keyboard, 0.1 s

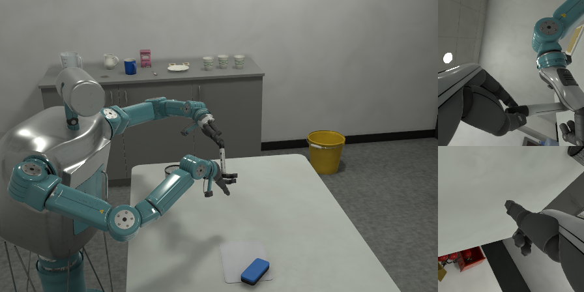R 72 796 1523, 97 16 20, -25 54 80, 0, tips 65 96 79, 22 59 88, 5 59 93. L 0 695 1592, 59 61 -53, 3 65 76, 2, tips 17 -35 124, 16 -60 125, 7 -45 62. Camera 1724, 0 40 91, 100 1 0

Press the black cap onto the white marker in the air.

L> a3 r15 w11 i1 x2
